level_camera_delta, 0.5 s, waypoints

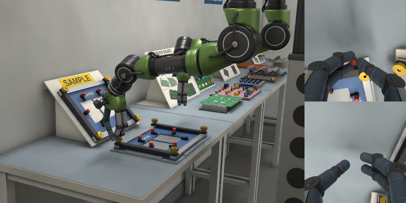R 136 372 1673, 0 100 0, -12 0 -99, 17, tips 0 -18 146, 12 16 147, -12 17 147. L -115 404 1287, -1 100 0, -72 -1 69, 2, tips 0 10 145, 12 -9 147, -12 -9 147. Base. Camera 468, 1 22 98, 100 -3 0

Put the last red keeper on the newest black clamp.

R500500500500500500501t500499501i500500500m500501499 L697486536504546503498t500496499i500504499m500504499 B500500500
